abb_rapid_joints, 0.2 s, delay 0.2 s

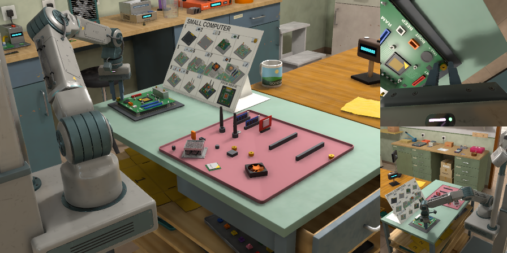R joints -85 54 -49 77 41 67 156, 382 519 38, 0 0 -100, -84 55 0, 19. Torso joints 413. Base. Camera -264 -983 626, 49 77 -41, 83 -56 -6
MoveAbsJ [-85.3,53.5,-48.8,77.0,41.0,67.4,156.1], vmax, fine, tool0;
g_MoveTo 18.9;
Set_torso [413.0];
Set_base [0.0,0.0,0.0];

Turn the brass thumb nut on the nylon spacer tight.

MoveAbsJ [-82.7,51.5,-43.3,76.9,36.2,65.5,134.9], vmax, fine, tool0;
g_MoveTo 28.1;
Set_base [0.1,0.0,0.0];
